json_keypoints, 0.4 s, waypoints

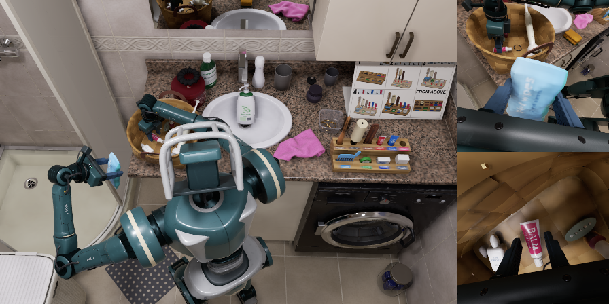R 585 -10 910, 1 6 -100, 39 -92 -5, 38. L 397 200 1086, 14 -77 -62, -98 -18 0, 61. Base. Camera -460 182 2327, 48 -25 -84, -49 -87 -2
{"right": {"points": [583.9, -16.3, 1029.9, 573.8, 17.0, 911.5, 596.2, -36.3, 908.7]}, "left": {"points": [380.5, 291.9, 1161.3, 357.2, 192.5, 1086.2, 437.3, 206.8, 1086.5]}, "base": [0.0, 0.0, 0.000]}

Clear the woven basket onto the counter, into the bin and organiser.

{"right": {"points": [575.5, -16.0, 1017.1, 570.2, 15.1, 897.8, 593.1, -38.0, 896.9]}, "left": {"points": [380.4, 291.8, 1161.5, 358.3, 192.7, 1086.4, 436.1, 206.6, 1086.7]}}
